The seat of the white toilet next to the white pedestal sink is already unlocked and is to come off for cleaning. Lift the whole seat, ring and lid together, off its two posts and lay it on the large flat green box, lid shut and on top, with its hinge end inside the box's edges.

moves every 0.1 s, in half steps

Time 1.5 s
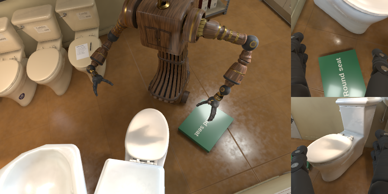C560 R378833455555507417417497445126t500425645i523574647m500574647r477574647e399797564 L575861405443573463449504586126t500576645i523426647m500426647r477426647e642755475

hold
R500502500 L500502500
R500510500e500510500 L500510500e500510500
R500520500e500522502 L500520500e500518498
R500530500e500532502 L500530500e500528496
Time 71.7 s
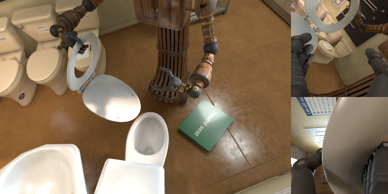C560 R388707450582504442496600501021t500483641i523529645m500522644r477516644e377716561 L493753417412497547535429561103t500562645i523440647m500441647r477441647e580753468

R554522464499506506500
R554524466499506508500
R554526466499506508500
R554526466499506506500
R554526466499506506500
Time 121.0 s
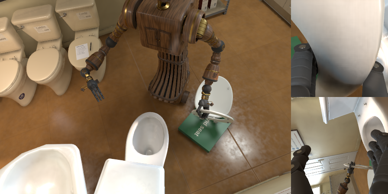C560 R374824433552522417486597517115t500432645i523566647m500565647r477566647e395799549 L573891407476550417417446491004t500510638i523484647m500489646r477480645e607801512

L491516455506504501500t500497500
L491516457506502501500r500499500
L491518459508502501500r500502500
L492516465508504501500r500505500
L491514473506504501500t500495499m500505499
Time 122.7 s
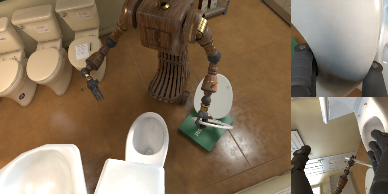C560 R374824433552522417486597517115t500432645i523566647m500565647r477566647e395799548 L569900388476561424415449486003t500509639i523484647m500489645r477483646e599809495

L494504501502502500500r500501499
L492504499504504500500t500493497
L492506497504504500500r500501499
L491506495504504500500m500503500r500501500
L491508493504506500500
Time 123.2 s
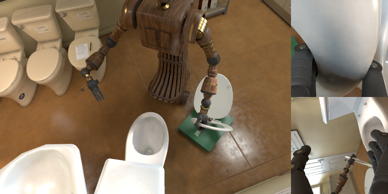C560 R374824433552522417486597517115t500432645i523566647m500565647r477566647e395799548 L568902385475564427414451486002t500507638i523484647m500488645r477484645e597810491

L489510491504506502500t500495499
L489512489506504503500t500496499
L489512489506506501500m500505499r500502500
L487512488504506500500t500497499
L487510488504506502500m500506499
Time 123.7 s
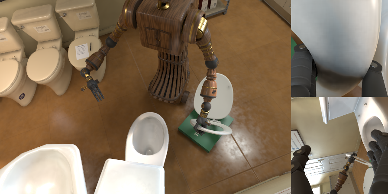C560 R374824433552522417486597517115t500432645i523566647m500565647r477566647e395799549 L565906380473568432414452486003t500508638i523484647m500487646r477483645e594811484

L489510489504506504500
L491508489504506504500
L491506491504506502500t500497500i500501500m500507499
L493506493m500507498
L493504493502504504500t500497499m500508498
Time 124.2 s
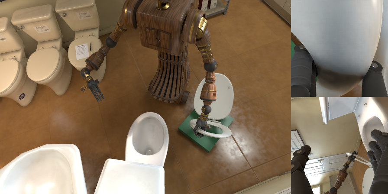C560 R374824433552522417486597517115t500432645i523566647m500565647r477566647e395799549 L564909376470571436414452487005t500510640i523484647m500487646r477484645e590812478

L493504495
L494502495500506504500m500508498
L494500495502506504500
L494500495
Lt500495498
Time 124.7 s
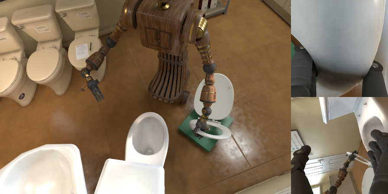C560 R374824433552522417486597517115t500432645i523566647m500565647r477566647e395799549 L563911374468572439414451487005t500510640i523485647m500488646r477484645e588812474

L496496500m500508498
Lt500495497
hold
Lt500495497
Lt500495498
Lt500495498
L494492501
L494490501
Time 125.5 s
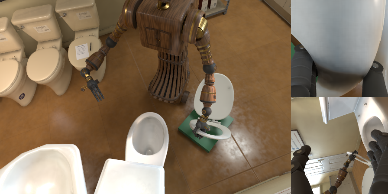C560 R374824433552522417486597517115t500432645i523566647m500565647r477566647e395799548 L562911374468572439414451487004t500510639i523485647m500488646r477484645e587812474

hold
hold
Lt500494498
Li500499500
Lr500501500
hold
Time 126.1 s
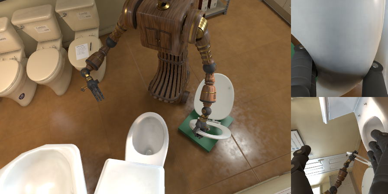C560 R374824433552522417486597517115t500432645i523566647m500565647r477566647e395799549 L562911375468572439414451488003t500509639i523484647m500488646r477484645e588812474

Re498506502 Le508504503
R500498500e496510504 L496492498e513510508
Re495512506 Li500501499e515512508
Re493512505 Le517512508
Re493514507 Li500501500m500508498e519516510
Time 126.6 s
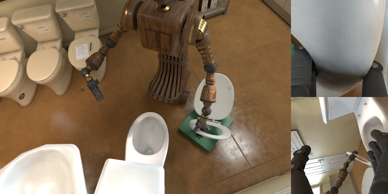C560 R374824433552522417485597517115t500432645i523566647m500565647r477566647e394802550 L562911375468572439414451488003t500509639i523485646m500488646r477484645e590815476

Re491518507 Le521518510
Re491518509 L496490496e523520511
Re489520509 Le525520511
Re489522509 Lt500495498r500501499e527522511
Re487522509 Lt500495499e527524509
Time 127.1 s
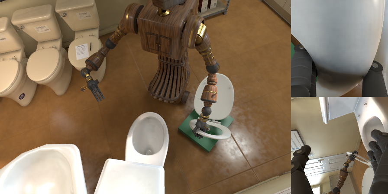C560 R374823433552522417485597517115t500432645i523566647m500565647r477566647e392807552 L562911375468572439414451488003t500509639i523484646m500488646r477484645e596821480

Re487524509 Le529524509
Re485524510 Lm500509498e529524507
Re485524508 Le530524505
Re485524508 Le530522503
Re485524508 Lr500500501e530522503
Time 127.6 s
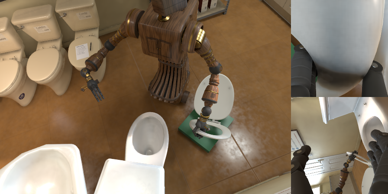C560 R374824433552522417485597517115t500432645i523566647m500565647r477566647e388814554 L562911375468572439414451488004t500510640i523484646m500488646r477484645e603828483

Re485524506 Le530522501
Re485522506 Li500500501e530520499
Re485522506 Lt500494497e530518497
Re485522504 Lm500510498e531518495
Re485522504 Lr500502500e531518495
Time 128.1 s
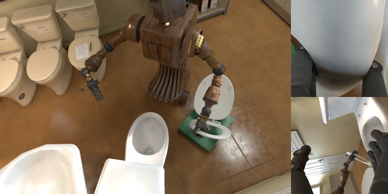C560 R374824433552523417485597517115t500432645i523566647m500565647r477566647e384820556 L562911375468572439414451488004t500509639i523484647m500487646r477483646e611835483

Re485522504 Li500501499e531516493
Re485522504 Lm500511497r500502499e531514491
Re486522502 L496492498e531512489
Re486522502 Lr500502499e532512488
Re486522502 Lm500511497e532510486
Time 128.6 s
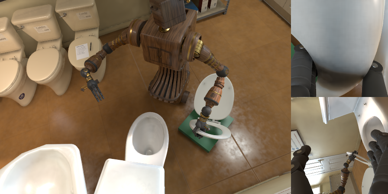C560 R374824433552523417485597517115t500432645i523566647m500565647r477566647e380826557 L562911375468572439414451488004t500509639i523484647m500488646r477484645e619840482

Re486522500 Lt500495498r500502500e532508484
Re488522501 Lm500511497e532506482
Re488522501 Le530502481
Re490518499 Lm500511497e526500483
Re492516499 L496494498e522498484
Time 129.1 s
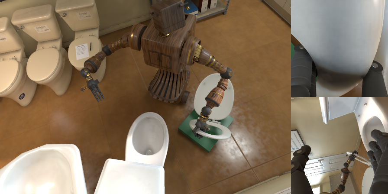C560 R374823433552522417485597517115t500432645i523566647m500565647r477566647e376832557 L562911375468572439414451488003t500509639i523484647m500488645r477484645e626842478

Re494514499 Le518496484
Re494512499 Lm500511497e516494486
Re496510500 Le514494487
Lt500496498
R500502502e498508500 Le509494491
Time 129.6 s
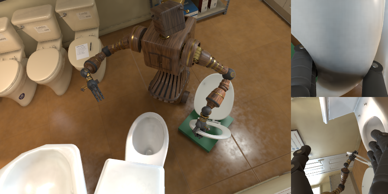C560 R374823433552522417485597517115t500432645i523566647m500565647r477566647e375835557 L562911375468572439414451488003t500509639i523484647m500489645r477484645e630842476

L496496498
hold
Lt500495498
Lm500510498
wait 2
R500500500 L497498492r500501500
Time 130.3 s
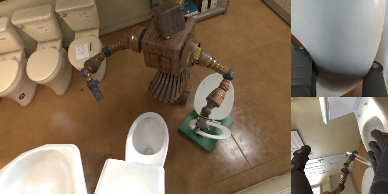C560 R374824433552522417485597517115t500432645i523566647m500565647r477566647e374836557 L562911375468572439414451488004t500510639i523484647m500488646r477484645e630842475

L494504485
L492506481500500502500
L492508479502500502500
L493510477
L491512477500502502500t500494498
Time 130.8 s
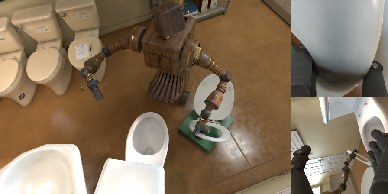C560 R374824433552522417486597517115t500432645i523566647m500565647r477566647e375836557 L561914371469573439413452486004t500510639i523484647m500488646r477484645e624849475

L489514475500500502500
L489516473500500502500t500509505i500504500m500504499r500498501
L489520471500500502500t500511506i500505500m500500501r500497501
L488522468i500505500m500499501
L489522471500500502500t500500501i500500499r500501500
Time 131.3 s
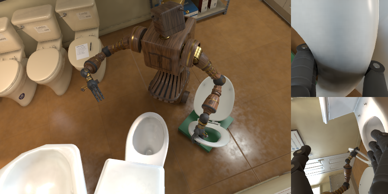C560 R374824433552522417485597517115t500432645i523566647m500565647r477566647e375836557 L559921363470574440413453485016t500520644i523488647m500486647r477481646e614859473

L491524473502500500500t500488496i500502499m500506498r500505499
L493522477506500499500t500479491i500505498m500511496r500509498
L492520481506500497500t500478490i500508497m500513495r500510497
L494518483506500497500t500482491r500510497
L494518485506500499500t500485493
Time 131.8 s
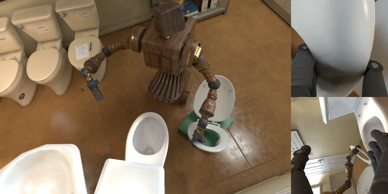C560 R374824433552522417485597517115t500432645i523566647m500565647r477566647e375836557 L557928357472578444412456482005t500512641i523492644m500489645r477485645e604865468

L495520489506500499500i500504499
L494520495506502501500
L493520507506504501500
L494522517506506501500
L497524524506506501500
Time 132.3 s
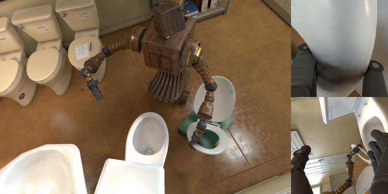C560 R374824433552522417486597517115t500432645i523566647m500565647r477566647e375836557 L554933356472582449411458482004t500513641i523493644m500491644r477487644e598867465

L499524526504506500500
L501524528504506500500i500501500m500507498r500505499
L501524528504504500500
L499518524502504500500
L499518524502504502500
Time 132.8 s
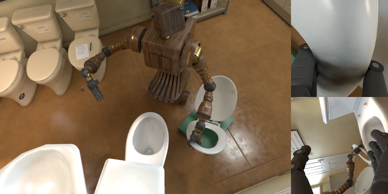C560 R374824433552522417486597517115t500432645i523566647m500565647r477566647e375836557 L552936361472584454409461484003t500513641i523493644m500492644r477487644e596869467

L501518522502504502500
L504516521
hold
hold
hold
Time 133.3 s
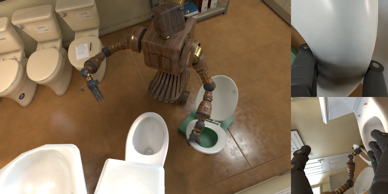C560 R374824433552522417486597517115t500432645i523566647m500565647r477566647e375836557 L551938363472585456409462485003t500512640i523493644m500492644r477487644e596869468

hold
L503506512500502502500
L500510516
L498512518502502502500
L498514520502504502500
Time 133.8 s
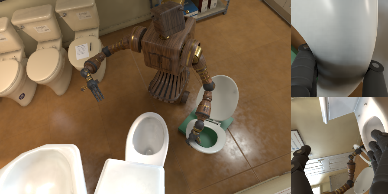C560 R374824433552522417486597517115t500432645i523566647m500565647r477566647e375836557 L550939365471586457408463487003t500512640i523493644m500492644r477487644e595870468

L495516524502504502500
L495516526502504502500
L497518528502506502500
L495518530502506502500
L493516529502506502500
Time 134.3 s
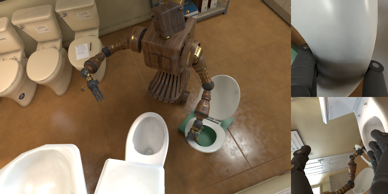C560 R374824433552522417486597517115t500432645i523566647m500565647r477566647e375836557 L547943370470587461407464491003t500512640i523493644m500492644r477487644e594871471

L491516529504506502500
L491518529504506500500
L493518529502506500500
L494518532504504502500
L494518534504504502500
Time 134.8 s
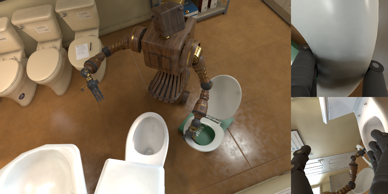C560 R374824433552522417486597517115t500432645i523566647m500565647r477566647e375836557 L543946376469589466406466496003t500512640i523493644m500492644r477487644e591873473

L496520534502506500500
L498520534502506500500
L498520534504504502500
L498520532504504502500
L501518530
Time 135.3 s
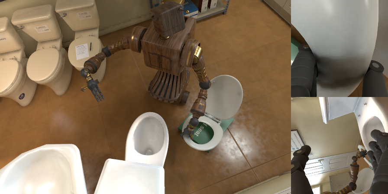C560 R374824433552522417486597517115t500432645i523566647m500565647r477566647e375836557 L540950383469591471405468501003t500512640i523493644m500492644r477487644e589874476

L501516530502502502500
L501516528502502502500
L501514524502502502500i500500501r500506498
L502510520
L500506516502498504500
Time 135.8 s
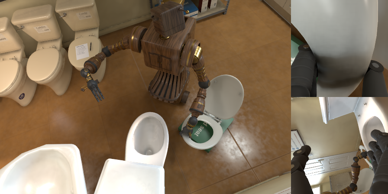C560 R374824433552522417486597517115t500432645i523566647m500565647r477566647e375836557 L539953387470591473405469504003t500512640i523492645m500492644r477487644e587875479

Li500503499r500505499
L505504509500498504500
hold
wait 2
R500498500 L505500507
Re498504500 Le513504508
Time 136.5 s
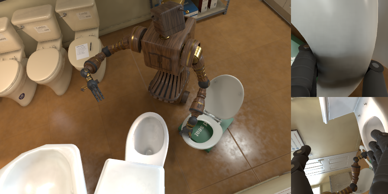C560 R374824433552522417486597517115t500432645i523566647m500565647r477566647e375836557 L539953388470592474405470504003t500512640i523493645m500492644r477487644e587875480

Re496508500 Le517508508
Re496510500 Le517512506
Re494510497 Le519512506
Re494512497 Le519514506
Re494514497 Le521516506
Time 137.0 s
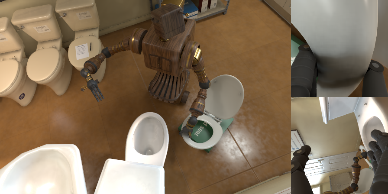C560 R374824433552522417486597517115t500432645i523566647m500565647r477566647e373839556 L539953388470592474405470504003t500512640i523493645m500492644r477487644e589879480

Re493518495 L505500507e523520507
R500496500e493520495 Le526522505
Re493522493 Le528524503
Re493524493 Le530524501
Re493526491 Le528526501
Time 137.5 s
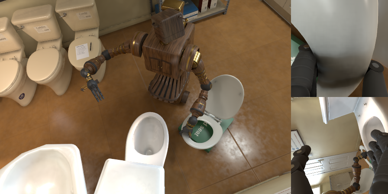C560 R374824433552522417485597517115t500432645i523566647m500565647r477566647e371844554 L539953388470592474405470504003t500512640i523493645m500492644r477487644e593886480

Re493528489 Le528526501
Re493528489 Le530524497
Re493528487 Le530524497
Re494530485 Le530524497
Re494532485 Le528524497
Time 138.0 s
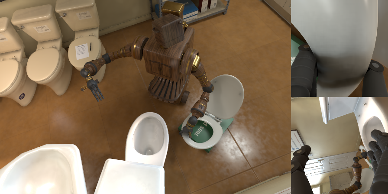C560 R374823433552522417485597517115t500432645i523566647m500565647r477566647e370853551 L539953388470592474405470504003t500512640i523493645m500492644r477487644e598895478

Re494530483 Le531522495
Re496530481 Le531520493
Re496530481 Le531520493
Re496530481 Le531518493
Re496530479 Le529518491
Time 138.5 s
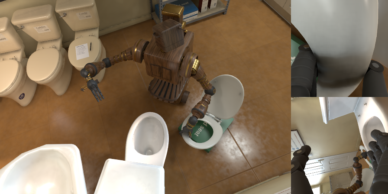C560 R374823433552522417486597517115t500432645i523566647m500565647r477566647e368861545 L539953388470592474405470504003t500512640i523493645m500492644r477487644e603902476

Re497530477 Le531516489
Re497532475 Le531516489
R502500502e497530475 Le532516488
Re497530473 Le532514488
Re497530472 Le532512486
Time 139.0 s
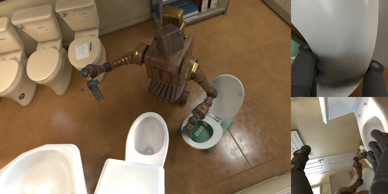C560 R374824433552522417486597517115t500432645i523566647m500565647r477566647e367870538 L539953388470592474405470504003t500512640i523493645m500492644r477487644e609909471

Re499524476 Le530508487
Re498518482 Le525504491
Re500514486 Le523500495
Re499512488 L502502504e519498496
R500502500 Le516498498
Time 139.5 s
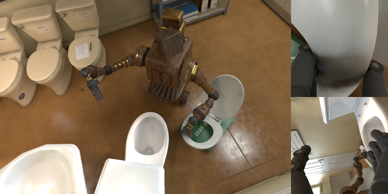C560 R374824433552522417486597517115t500432645i523566647m500565647r477566647e367874533 L539953388470592474405470504003t500512640i523493645m500492644r477487644e612912468

hold
hold
R500498500
hold
hold
L500508500
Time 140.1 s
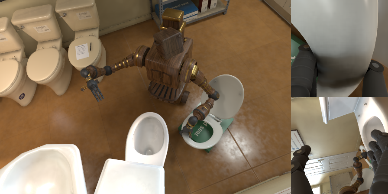C560 R374824433552522417486597517115t500432645i523566647m500565647r477566647e367875532 L539953388470592474405470504003t500512640i523493645m500492644r477487644e612912468

L498516498502498502500
L498518498
L496520498
L496522496502496504500
L496524496502498504500
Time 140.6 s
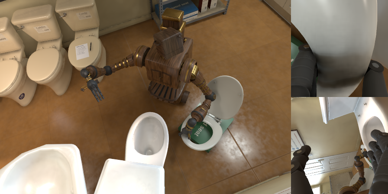C560 R374824433552522417486597517115t500432645i523566647m500565647r477566647e367875532 L538959387471593476404471504003t500512640i523493645m500491644r477487644e606918469

L494526495502498504500
L494528495502498504500
L495530493
L494530495501498506500
L494530495501498506500
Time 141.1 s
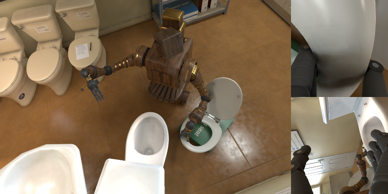C560 R374824433552522417486597517115t500432645i523566647m500565647r477566647e367875532 L536966385474594479404474503004t500513641i523493645m500491644r477487644e597923469

L494528495501498506500
L494526495
L494526495499498508500
L496524498501498506500
L496522498
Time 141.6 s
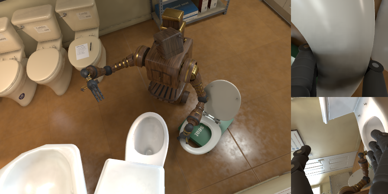C560 R374824433552522417486597517115t500432645i523566647m500565647r477566647e367875532 L535974383476595482403476503004t500513641i523493645m500491644r477486644e590926469

L496522498499498508500
L496522500501498508500t500484493i500501499r500505500
L496522500501498508500
L498522498499498508500
L498522498499498508500m500506498r500507498
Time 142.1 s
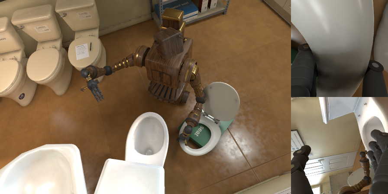C560 R374824433552522417486597517115t500432645i523566647m500565647r477566647e367875532 L534981382478596484403478503004t500513641i523493644m500491644r477485645e586927469

L496522500501498508500
L496520500501498508500
L498520500501498508500
L498520498
L498518498499498508500
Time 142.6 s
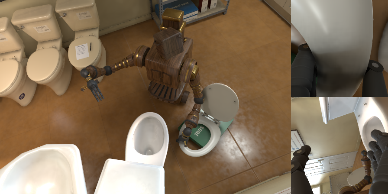C560 R374824433552522417486597517115t500432645i523566647m500565647r477566647e367875532 L533987382479597487402479502004t500512641i523493644m500491644r477485644e581929468

L498518498499498508500
L498518498499498508500
L498518500501498508500
L498518500501498508500
L498516498i500500501r500508499
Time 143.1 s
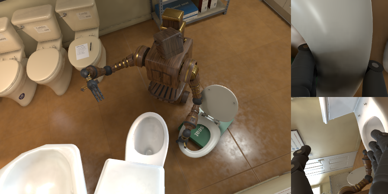C560 R374824433552522417486597517115t500432645i523566647m500565647r477566647e367875532 L533992382481598490402481502004t500512641i523493644m500491644r477485644e578929467

L498516498499496508500
L498516500499496506500
L496518500501498508500
L496518500501498508500i500503499m500506499r500509498
L498516498
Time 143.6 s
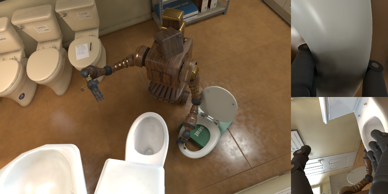C560 R374824433552522417486597517115t500432645i523566647m500565647r477566647e367875532 L533997382482598492402482502004t500512641i523492645m500491644r477484645e575929466

L498514498499496508500
L498514498501496506500
L498512498
L498508498
L498504498
